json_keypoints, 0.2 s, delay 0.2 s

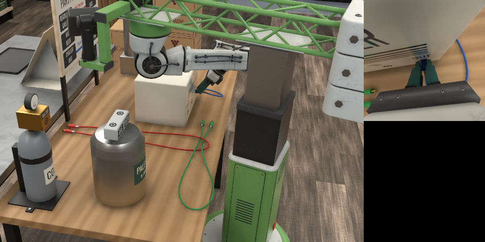R 335 -471 65, 55 14 -82, 25 -97 0, 15. Base. Camera -382 1261 1016, 36 -78 -52, -90 -44 3
{"arm": {"points": [268.8, -487.7, 163.6, 330.7, -454.0, 64.9, 339.4, -487.9, 65.0]}, "base": [0.0, 0.0, 0.000]}

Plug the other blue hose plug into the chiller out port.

{"arm": {"points": [267.7, -487.8, 163.4, 327.5, -445.9, 64.7, 340.4, -496.4, 64.8]}, "base": [-0.2, 0.0, -0.001]}
